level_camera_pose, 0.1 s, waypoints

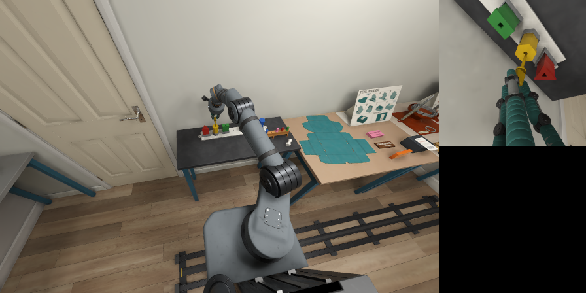R -34 695 814, -9 89 44, 17 45 -88, 21. Base. Head -9 52. Camera 882, 0 79 61, 100 0 0
R491674454491589544517545412021 B500500500 E500500

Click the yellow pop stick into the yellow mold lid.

R492680454491589544517545412010 E497498
